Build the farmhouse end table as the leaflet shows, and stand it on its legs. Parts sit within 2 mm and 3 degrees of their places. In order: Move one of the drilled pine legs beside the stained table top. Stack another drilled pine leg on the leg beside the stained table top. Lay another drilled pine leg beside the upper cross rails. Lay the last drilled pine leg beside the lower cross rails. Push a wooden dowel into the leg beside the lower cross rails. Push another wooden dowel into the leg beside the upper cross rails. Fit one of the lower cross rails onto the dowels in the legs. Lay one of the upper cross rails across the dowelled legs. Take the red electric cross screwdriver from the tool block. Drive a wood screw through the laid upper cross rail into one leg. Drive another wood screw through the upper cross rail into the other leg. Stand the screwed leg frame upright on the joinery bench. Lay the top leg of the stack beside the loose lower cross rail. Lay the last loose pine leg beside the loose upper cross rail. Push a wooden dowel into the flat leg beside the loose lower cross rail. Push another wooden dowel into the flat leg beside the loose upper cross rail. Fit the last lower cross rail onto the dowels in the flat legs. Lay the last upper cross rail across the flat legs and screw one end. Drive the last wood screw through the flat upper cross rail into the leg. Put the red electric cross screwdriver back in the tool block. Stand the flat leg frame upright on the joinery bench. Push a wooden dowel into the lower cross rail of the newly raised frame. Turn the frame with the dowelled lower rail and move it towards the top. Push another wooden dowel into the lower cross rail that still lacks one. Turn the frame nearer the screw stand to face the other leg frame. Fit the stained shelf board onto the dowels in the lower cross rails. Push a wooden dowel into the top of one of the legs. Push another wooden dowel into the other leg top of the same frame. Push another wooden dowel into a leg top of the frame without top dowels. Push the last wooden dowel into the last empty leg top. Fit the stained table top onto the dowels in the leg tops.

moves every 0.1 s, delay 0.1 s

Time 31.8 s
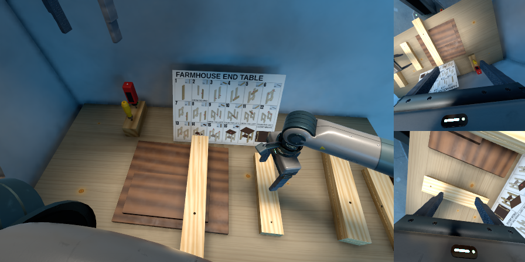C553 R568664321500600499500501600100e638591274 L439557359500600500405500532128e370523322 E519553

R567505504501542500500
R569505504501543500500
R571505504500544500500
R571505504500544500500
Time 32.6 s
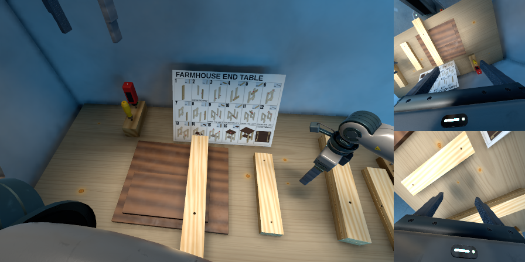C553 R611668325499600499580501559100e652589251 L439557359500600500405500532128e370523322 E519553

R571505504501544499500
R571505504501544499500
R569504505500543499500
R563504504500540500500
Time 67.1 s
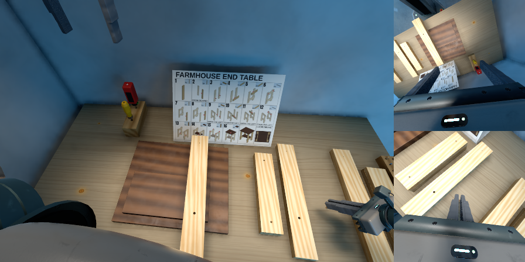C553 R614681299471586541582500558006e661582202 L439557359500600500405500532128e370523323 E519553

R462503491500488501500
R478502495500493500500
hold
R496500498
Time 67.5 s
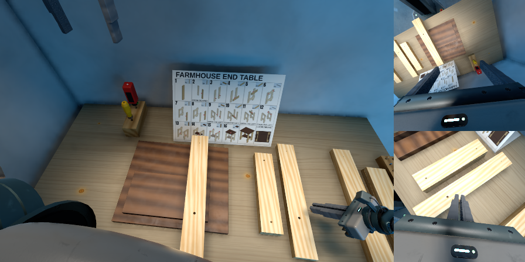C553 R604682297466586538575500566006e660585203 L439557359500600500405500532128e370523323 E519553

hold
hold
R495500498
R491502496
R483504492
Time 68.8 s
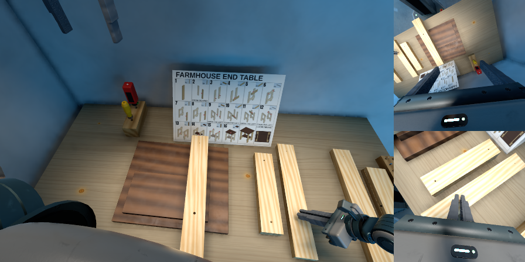C553 R594688293466586538575500567006e658591203 L439557359500600500405500532128e370523323 E519553

hold
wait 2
R500504499
R500506499
R500509499
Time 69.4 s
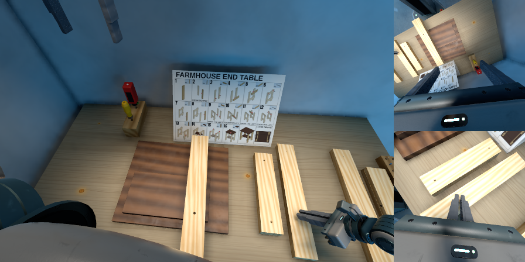C553 R595689293466586538575500567006e658592203 L439558359500600500405500532128e370523323 E519553

R500509499500500500510
R500509499500500500509
hold
hold
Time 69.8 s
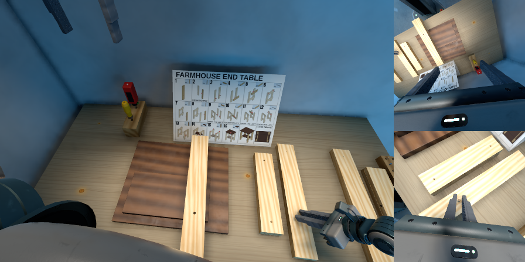C553 R595691293466586538575500566015e657593204 L439558359500600500405500532128e370523323 E519553

R499498499
R499494499
R499489499
R500485500
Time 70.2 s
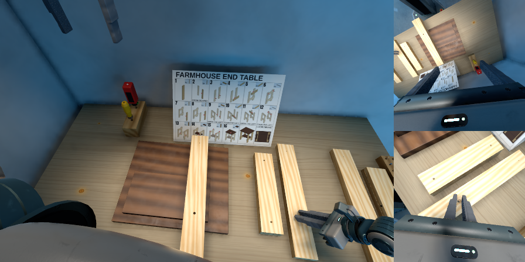C553 R594691293466586538575500567015e657593203 L439557359500600500405500532128e370523323 E519553

R500484500499501500500
R500488500
hold
R499497499500500500500
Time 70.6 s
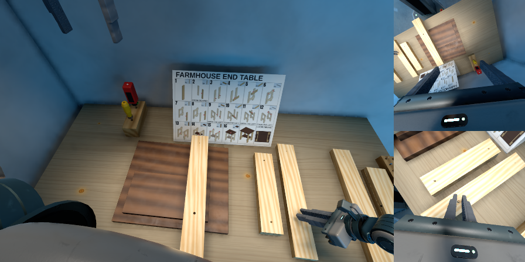C553 R594687293467586538575500566015e658591203 L439557359500600500405500532128e370523323 E519553

R500498499500500500485
R500499499
hold
hold
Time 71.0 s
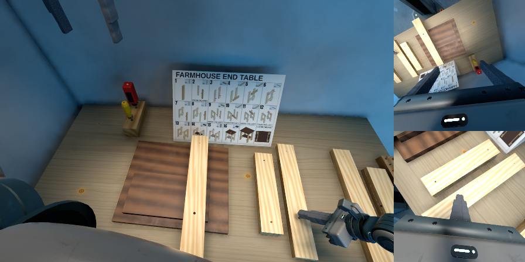C553 R594686293467586537575501566000e658591203 L439557359500600500405500532128e370523323 E519553

hold
R500501499
R500504499
R500506499
R499508499
R499510499
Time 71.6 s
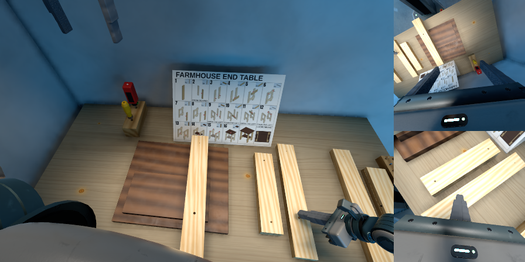C553 R595688293467586537575501566000e658591203 L439557359500600500405500532128e370523323 E519553

R499514499e498507505
R499516499
R499516499
R499516499
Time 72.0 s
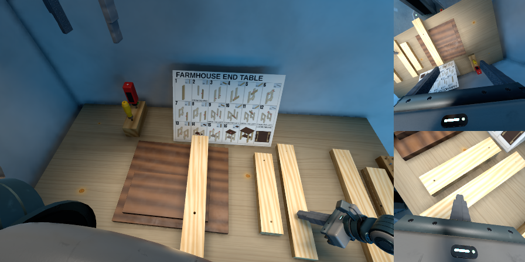C553 R595689293466586538575500566000e658592204 L439558359500600500405500532128e370523323 E519553

R499516499
hold
hold
hold
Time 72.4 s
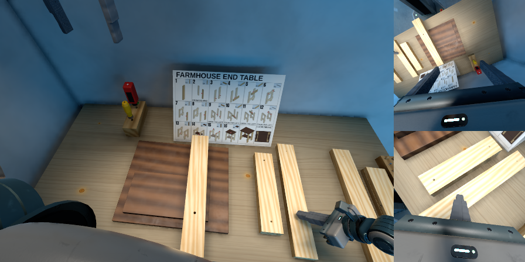C553 R595690294466586538575500566000e658593205 L439558360500600500405500532128e371523324 E519553

R499508499
R499501499
R500489499
R502477499499500499540
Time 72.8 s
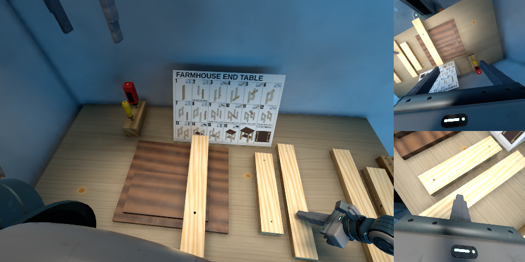C553 R595690293466586538575500566000e658592204 L439558360500600500405500532128e370523323 E519553

R510472500499502499540
R520475501497505499540
R536483503495509498540
R550489505492513498540
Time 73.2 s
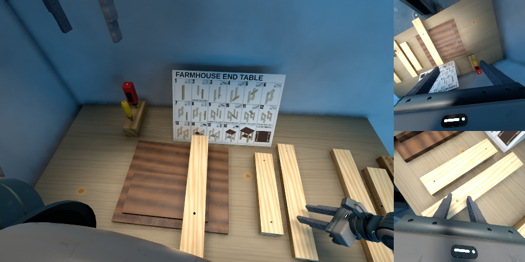C553 R598683293468587537577501564061e660587203 L439557359500600500405500532128e370523323 E519553

R566492506490517497527
R577493507488520496500
R584493507487521496500
R586492507487522496500e504488509
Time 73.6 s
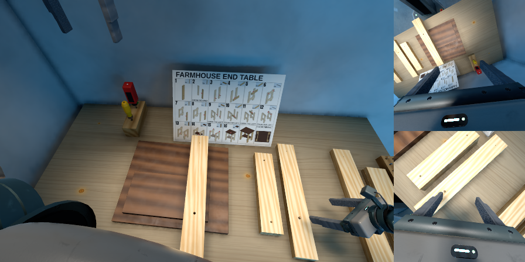C553 R618681295477592532587505549103e661581202 L439557359500600500405500532128e370523323 E519553

R586492507487522496500e504490513
R587491507487522495500
R587491507486522495500
R586491506486522495500
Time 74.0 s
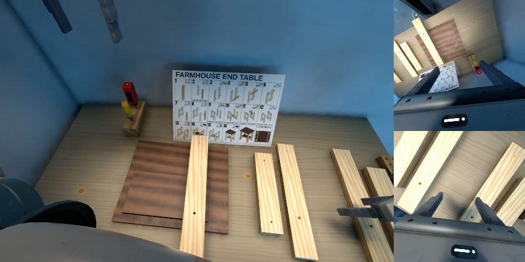C553 R645679298487597522596506526103e662579206 L439557359500600500405500532128e370523323 E519553

R585491506486522495500
R583491506487522495500
R576491505488520495500
R565492504489517496500
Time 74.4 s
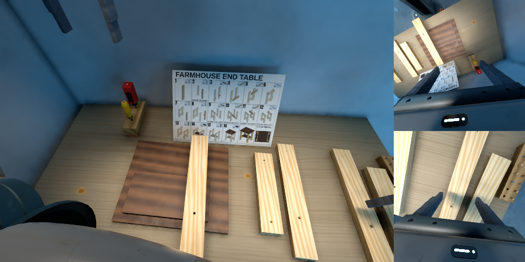C553 R671676300495599510600504502103e662581215 L439557359500600500405500532128e369523323 E519553

R549494503492513497500
R534496502494509497500
R519497501
R509498500
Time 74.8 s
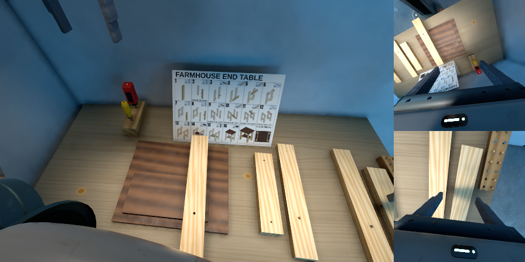C553 R687675301498600501599502488103e661583223 L439557359500600500405500532128e369523322 E519553

hold
hold
hold
R500504499
